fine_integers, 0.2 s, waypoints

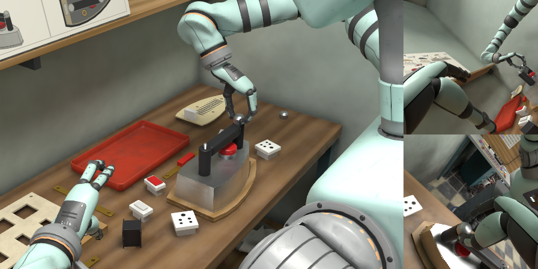R 462 -269 138, 1 1 -100, -100 2 -1, 16, tips 13 26 104, 20 55 105, 5 53 104. L 448 138 165, 34 -78 -53, -22 48 -85, 81, tips 13 10 103, 18 -89 104, 3 -90 105. Base. Camera -43 596 650, 50 -72 -49, -82 -58 3
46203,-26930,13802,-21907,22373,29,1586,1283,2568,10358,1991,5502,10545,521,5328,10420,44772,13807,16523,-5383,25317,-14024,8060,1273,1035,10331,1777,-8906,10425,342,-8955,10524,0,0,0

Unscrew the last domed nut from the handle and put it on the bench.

46080,-26929,13933,-26884,16202,-30,77,1383,3731,10010,1876,4493,10241,511,4824,10261,44750,13804,16542,-5378,25320,-14021,8060,1269,1032,10331,1784,-8905,10426,341,-8954,10524,-2,-4,1
